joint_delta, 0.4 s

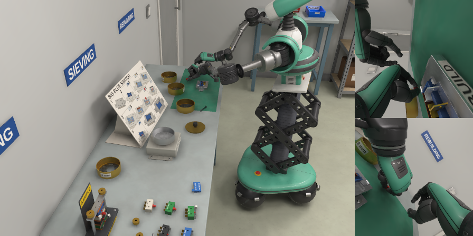R joints 108 25 -126 109 -1 -62 100, 589 1 69, 66 -3 -75, 68 46 58, 7, tips 15 32 124, 16 63 125, 6 44 74, -10 40 66, -21 39 59. L joints 84 48 -100 103 15 -28 15, 611 95 17, 73 15 -67, -29 95 -10, 0, tips 17 -38 124, 16 -55 125, 7 -44 68, -10 -41 60, -22 -40 55. Torso joints 237. Base. Camera -149 1889 953, 36 -76 -54, -91 -41 -2

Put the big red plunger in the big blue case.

R500500500500500500500501i500500500m500500500r500500500l500500500 L494500503499493501503501t501496499i501504499m500500499r500500500l500500500 B500500500
